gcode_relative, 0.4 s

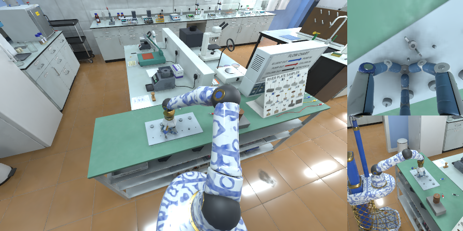R 531 117 7, 0 0 -100, 76 65 0, 18, tips 0 -18 132, 15 8 132, -15 8 133. Base. Camera 19 143 732, 67 -7 -74, -10 -99 0

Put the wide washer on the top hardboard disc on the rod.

G91 G1 X0.3 Y0.1 Z6.2 A0.0 B0.0 C0.0 S3.5
M100 (index) 0.2 0.6 1.0
